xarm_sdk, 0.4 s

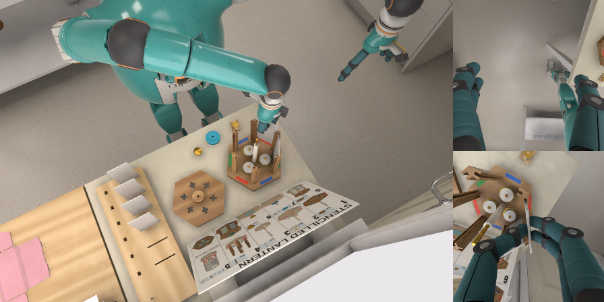R 412 129 1039, -4 6 -100, -49 87 7, 0, tips 0 -8 145, 12 7 146, -12 8 147. L 416 433 1106, 0 0 -100, 0 -100 0, 126, tips 0 75 145, 12 -74 147, -12 -74 147. Base. Camera 733 -149 1885, -33 15 -93, 47 88 -3
right.set_servo_cartesian([412.3, 129.0, 1039.0, 175.9, -0.3, -150.3])
right.set_gripper_position(0)
right.move_thumb(0.0, -7.8, 145.3)
right.move_index(11.5, 7.3, 146.3)
right.move_middle(-11.5, 8.2, 146.6)
left.set_servo_cartesian([416.4, 432.6, 1106.4, -179.8, 0.2, -0.1])
left.set_gripper_position(850)
left.move_thumb(0.0, 75.1, 145.4)
left.move_index(11.5, -74.1, 146.5)
left.move_middle(-11.5, -74.1, 146.5)
base.move(0.0, 0.0, 0.0)

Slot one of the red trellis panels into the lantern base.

right.set_servo_cartesian([412.0, 129.2, 1004.2, 175.8, -0.1, -150.3])
right.move_thumb(0.0, 0.2, 142.0)
right.move_index(11.5, -0.3, 142.7)
right.move_middle(-11.5, 1.9, 144.2)
left.set_servo_cartesian([416.3, 432.5, 1106.8, -179.8, 0.2, -0.1])
base.move(-0.1, 0.1, 0.0)
